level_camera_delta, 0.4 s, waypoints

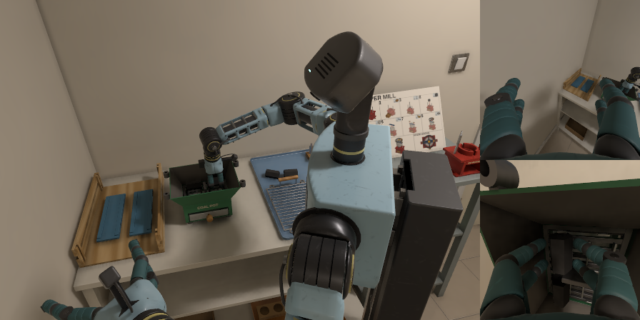R -144 779 1071, -4 96 26, 19 26 -95, 38, tips 19 -27 131, 19 27 131, -19 27 131, -19 -27 131. L -226 407 317, -69 21 69, 69 -7 72, 112, tips 19 66 131, 19 -66 131, -19 -66 131, -19 66 131. Base. Camera 897, -3 54 84, 100 6 0

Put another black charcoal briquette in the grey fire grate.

R509428505501501502505t500497500i500503501m500502500r500497500 L500500500
